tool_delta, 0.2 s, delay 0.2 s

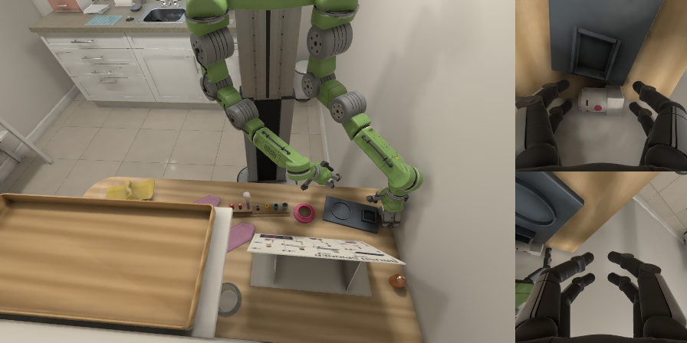R 286 801 554, 66 67 34, -51 7 86, 20, tips 18 -18 146, 18 18 147, -18 18 146, -18 -18 146. L 486 867 414, 14 99 -1, 6 0 100, 92, tips 18 54 147, 18 -54 147, -18 -54 147, -18 54 147. Base. Camera 1706, -2 81 59, 100 3 0

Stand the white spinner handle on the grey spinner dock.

R500500500500500500501t500500500i500500500m500500500r500500500 L502500510500500500499t500500500i500500500m500500500r500499500 B500500500
